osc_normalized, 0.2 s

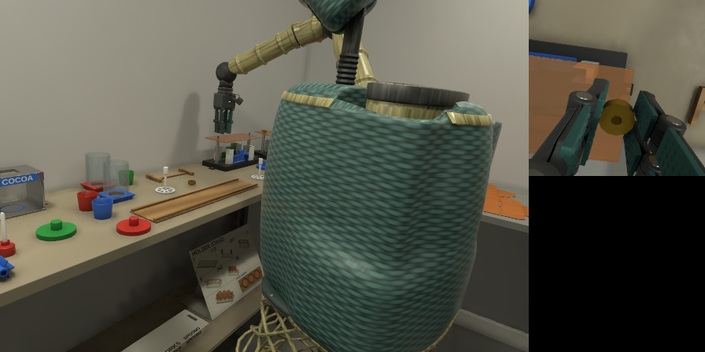R 790 -184 180, -1 0 -100, -13 99 0, 27. Base. Camera -460 670 404, 72 -64 -26, -64 -76 10

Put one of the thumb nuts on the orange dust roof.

[0.050, 0.010, -0.015, 0.000, -0.031, 0.000, 0.98, 0.000, 0.000, 0.000]
